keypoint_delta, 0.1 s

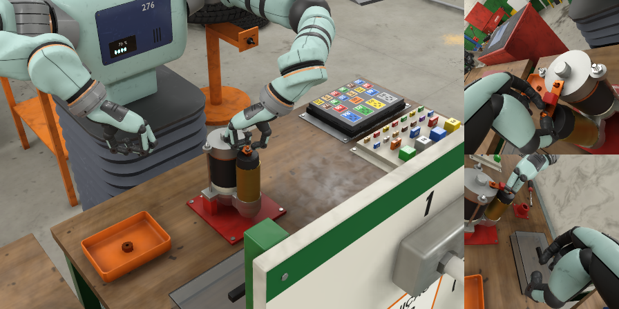R -187 543 727, 0 100 0, 98 0 -20, 6, tips 14 26 91, 15 52 91, 5 37 62. L 8 611 826, 0 100 0, 100 0 6, 6, tips 15 -26 91, 16 -52 92, 5 -37 56. Base. Camera 795, -2 60 80, 100 3 0

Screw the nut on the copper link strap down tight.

R500500500496500501505500499t500500500i500500500m500500499 L500500500504500504496500497t500501500i500499500m500500500 B500500500
